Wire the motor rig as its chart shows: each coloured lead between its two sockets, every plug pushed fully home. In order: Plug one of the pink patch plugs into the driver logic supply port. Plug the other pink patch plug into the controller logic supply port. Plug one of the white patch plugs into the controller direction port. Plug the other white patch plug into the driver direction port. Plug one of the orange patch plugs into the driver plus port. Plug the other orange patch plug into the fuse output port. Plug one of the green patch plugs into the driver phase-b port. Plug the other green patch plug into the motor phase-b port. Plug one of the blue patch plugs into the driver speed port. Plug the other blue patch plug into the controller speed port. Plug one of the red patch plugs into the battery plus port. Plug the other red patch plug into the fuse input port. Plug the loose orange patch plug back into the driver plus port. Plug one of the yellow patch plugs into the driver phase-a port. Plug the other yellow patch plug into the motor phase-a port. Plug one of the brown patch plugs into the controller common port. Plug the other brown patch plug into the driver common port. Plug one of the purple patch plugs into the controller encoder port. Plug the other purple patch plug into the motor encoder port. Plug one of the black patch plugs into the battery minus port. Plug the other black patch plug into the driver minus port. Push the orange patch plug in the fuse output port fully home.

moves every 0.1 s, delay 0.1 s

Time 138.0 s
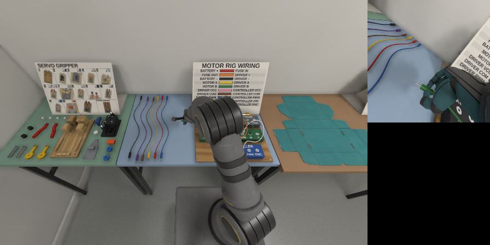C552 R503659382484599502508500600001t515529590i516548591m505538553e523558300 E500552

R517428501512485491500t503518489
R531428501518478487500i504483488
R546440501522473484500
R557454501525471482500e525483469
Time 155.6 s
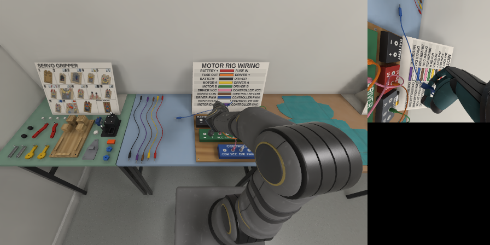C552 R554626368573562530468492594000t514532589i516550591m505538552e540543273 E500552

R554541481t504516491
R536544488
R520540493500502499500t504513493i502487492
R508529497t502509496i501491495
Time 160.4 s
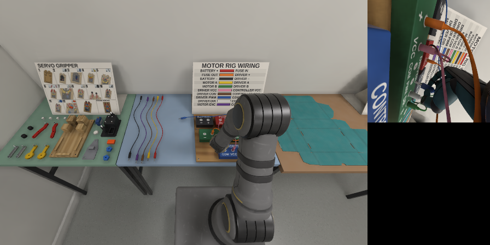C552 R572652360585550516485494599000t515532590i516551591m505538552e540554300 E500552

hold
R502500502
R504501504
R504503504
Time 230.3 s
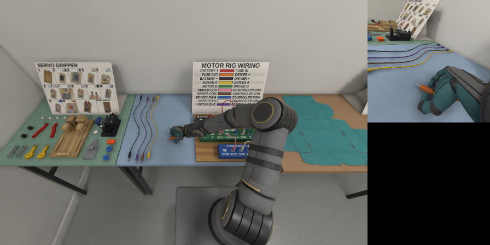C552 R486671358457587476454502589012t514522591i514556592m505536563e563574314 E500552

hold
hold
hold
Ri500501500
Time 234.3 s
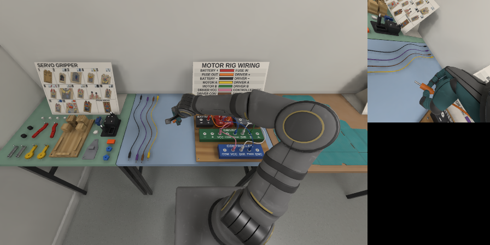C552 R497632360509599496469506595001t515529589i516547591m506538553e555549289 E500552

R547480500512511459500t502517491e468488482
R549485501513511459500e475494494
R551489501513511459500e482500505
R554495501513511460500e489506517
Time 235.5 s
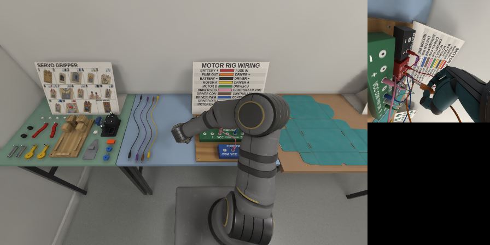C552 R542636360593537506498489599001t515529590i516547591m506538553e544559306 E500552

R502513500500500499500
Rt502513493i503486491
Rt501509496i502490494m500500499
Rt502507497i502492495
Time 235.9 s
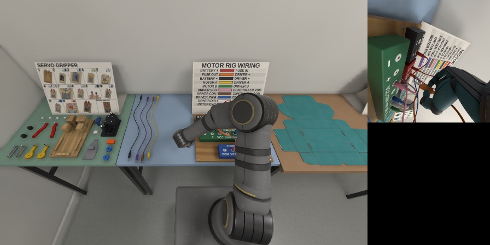C552 R543642360593535506498488599001t515529590i516547591m506538553e544564311 E500552

Rt501507497
Rt501508497
hold
hold
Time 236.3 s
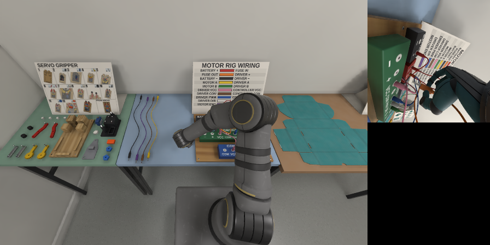C552 R543642360593535506498488599002t515528590i518547592m506538552e544564311 E500552

R500501500
R500508500502500498500
R500517501503500496500
R500524502505500495500e486523518
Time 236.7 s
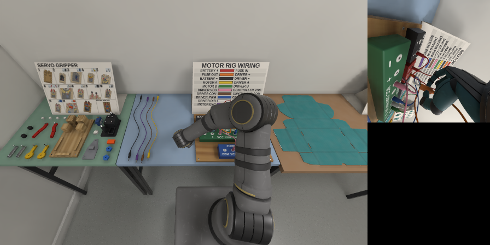C552 R542643360594534506498487599002t515528590i518547592m506538552e543566312 E500552

R500527502505500495500e481524517
R500522501e483519513
R500516500t503509496m500500501
R501510500t503511495i500490494
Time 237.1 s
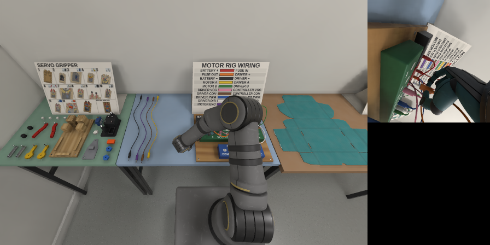C552 R542650360595529507498483599002t515528590i518547591m506538552e539571316 E500552

R501507500t503509496i500491495
R501506500t502509496
R501505500i500492495e494503500
R501505500i499490494e493502500
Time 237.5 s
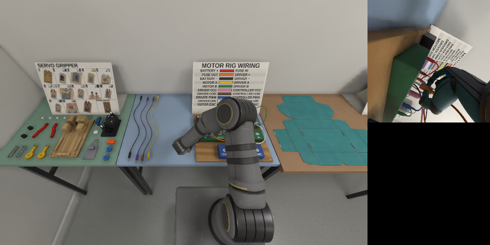C552 R542653360595529508497482598002t516528590i519547592m506538553e537574318 E500552

Rt502511495i500489493
Rt503513493i502488492
Rt504515492i502486490
Rt504517491i503485490
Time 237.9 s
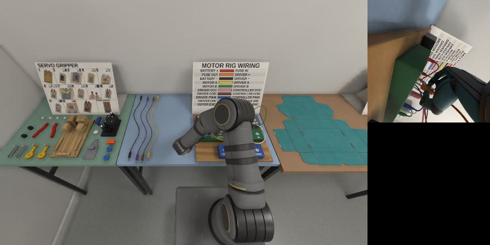C552 R542653361595529508497482598001t515529590i515547591m506538553e536573318 E500552

Rt505518490i504484489
hold
R501499500
R501497500
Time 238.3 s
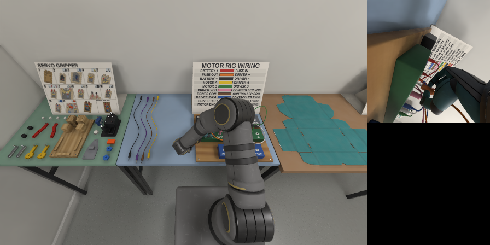C552 R542653361595529508497482598001t515529590i516547591m506538553e536573318 E500552

R501494501
R500492501
R500493500500500499500t502516492i503485491
Rt500511495i502489494m500500499
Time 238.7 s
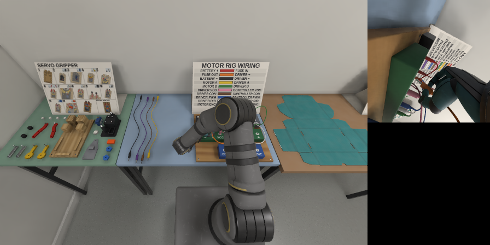C552 R542651360595529508497483598001t518529590i516547591m506538553e536572316 E500552

R501498500t499507497i501492496
hold
hold
Ri502492495
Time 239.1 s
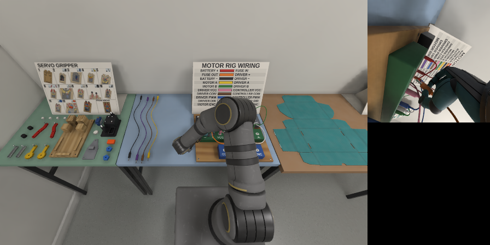C552 R542651360596528508497483598002t517528590i515547592m506538552e536572316 E500552

hold
R500500500499500500500
R500499500494500501500
R500499500489500501500
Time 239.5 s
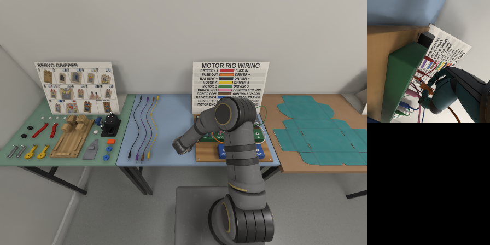C552 R542651360596529507497484599002t517528590i516547592m506538552e536571316 E500552

R500499500484500501500
R501500500482500501500
R501500501481500501500
R501501502482500501500
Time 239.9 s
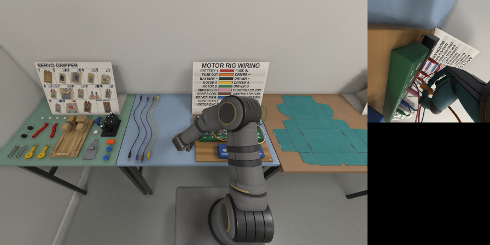C552 R542651360595530502497501600002t517528590i517547592m506538552e538568314 E500552

R500502503487500501500
R500504502
R501506501
R501506500
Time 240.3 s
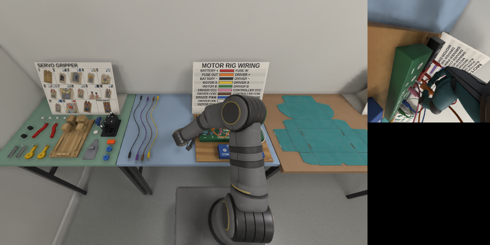C552 R542652361595531499497513599002t517528590i517547592m506538552e539567314 E500552

R501506500
R500505500
R500505500t500509496i501491495m500500501
Rt501511495i501489493
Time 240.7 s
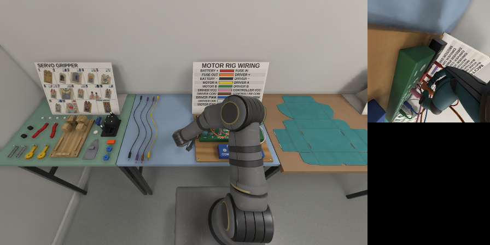C552 R542653361595531499497513599002t516528590i517547592m506538552e539568315 E500552

Rt502513494i502487492
Rt503515492i501485490
Rt503516491i502484489
Rt504518490i504483488
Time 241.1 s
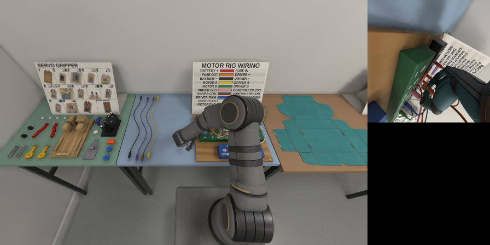C552 R542654361595531499497512599001t515529590i516547591m506538553e539569315 E500552

R501502500
R501499500
R501496500
R501493499
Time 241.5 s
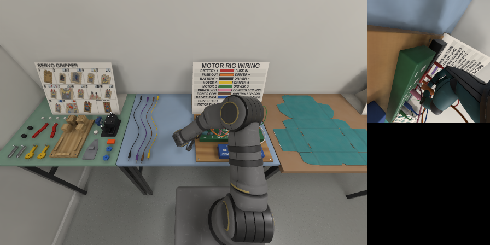C552 R542653361595531499497513599001t515529590i516547591m506538553e539569315 E500552

R501492500
R501493500t502514493i503487491e504497497
Rt501509496i502490494m500500499
Rt501507497i502492496
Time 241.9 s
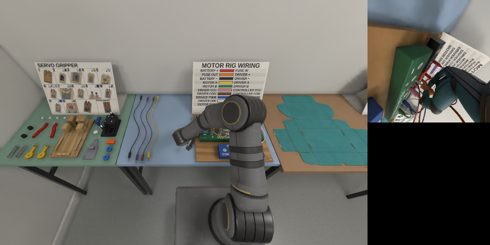C552 R542651361595531499497513599001t516529590i516547591m506538553e540567313 E500552

Rt501508497
Ri501492495
hold
hold
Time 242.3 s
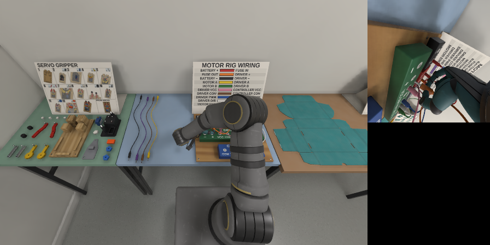C552 R542651361595531499497513599002t516528591i518547592m506538552e540567313 E500552

R500499500506500499500
R500499500512500498500
R500499499517500497500
R500500499518500497500
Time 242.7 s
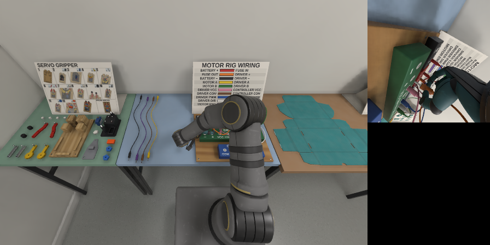C552 R542651361596529501497504600002t516528591i518547592m506538552e538568314 E500552

R501502499514500498500
R501505500
R501506500504500499500
R501506500
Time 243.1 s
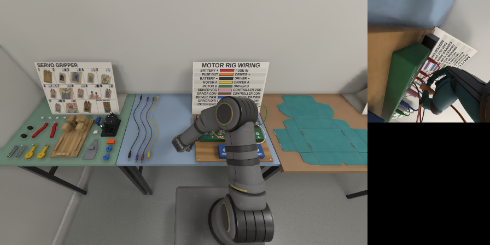C552 R542652361596527505497491600002t516528591i518547592m506538552e536571316 E500552

R500506500
R500506500
Rt502509496i499491495m500500501
R501503500
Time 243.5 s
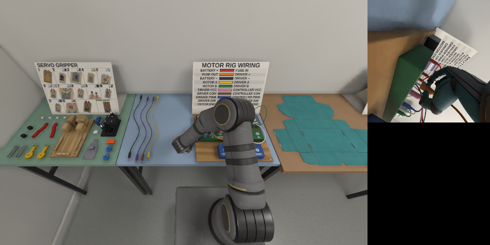C552 R542653361596527505497491600002t515528591i517547592m506538552e535573317 E500552

hold
Rt503510495i502492495
Rt503512494i502490494
Rt504514493i503488493
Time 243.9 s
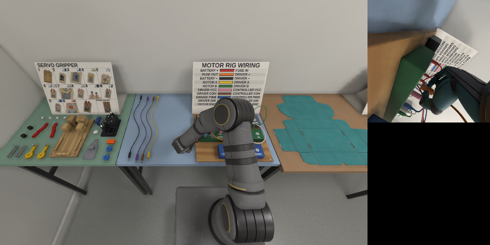C552 R542654361596527505497491600002t516528590i517547592m506538553e536573317 E500552

Rt504515492i502486491
Rt504517491i503485489
Rt504519489i504484488
Ri504484489
